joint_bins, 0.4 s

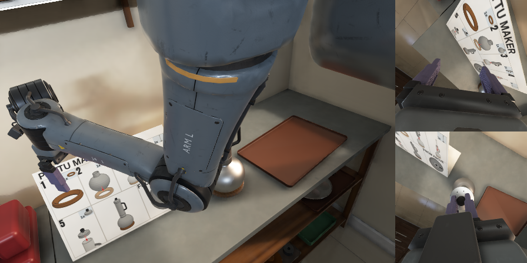R joints 87 15 -108 101 -56 -18 126, 465 33 371, 24 25 -94, 71 -70 0, 20. L joints 17 0 42 95 -32 -109 -141, 448 470 321, 4 0 -100, 76 -65 3, 94. Torso joints 715. Base. Camera -102 341 712, 76 -30 -57, -44 -89 -12

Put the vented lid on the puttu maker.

128 124 128 121 124 134 128 25 128 128 128 128 128 128 128 255 128 128 128 128
